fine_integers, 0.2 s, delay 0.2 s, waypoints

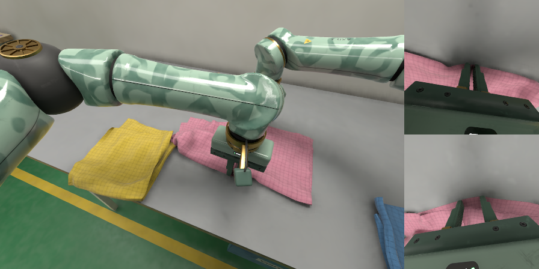R 630 -157 158, 0 2 -100, -8 -100 -2, 37. L 452 -77 157, 1 0 -100, 41 91 0, 8. Base. Head 0 48. Camera 251 0 516, 67 0 -74, 0 -100 0
62979,-15657,15780,-31167,1205,8,3655,45166,-7690,15742,6541,30666,-26,844,0,0,0,2,8390

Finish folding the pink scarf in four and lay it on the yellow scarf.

63009,-15594,15312,-31145,1195,138,3258,45141,-7806,15391,6574,30750,-51,618,35,10,5,-1,8383
